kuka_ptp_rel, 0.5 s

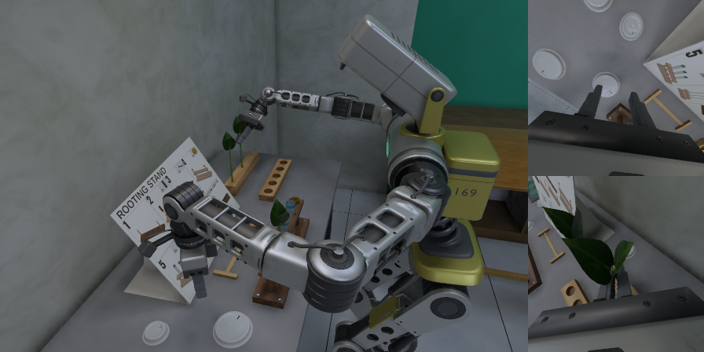R joints 74 46 -61 61 -69 67 -54, 631 -252 165, 39 66 -64, 86 -51 0, 6. L joints 96 64 -88 82 -88 97 -132, 474 410 155, 0 0 -100, 49 -87 0, 48. Torso joints 354. Base. Camera 171 854 722, 27 -81 -52, -96 -29 -4

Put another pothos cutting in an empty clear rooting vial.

R: PTP_REL {A1 3.49, A2 4.05, A3 -0.31, A4 13.59, A5 -2.18, A6 -0.29, A7 12.76}
R: GRIP(7.3)
L: PTP_REL {A1 0.00, A2 -0.05, A3 0.00, A4 -0.05, A5 0.00, A6 0.02, A7 0.00}
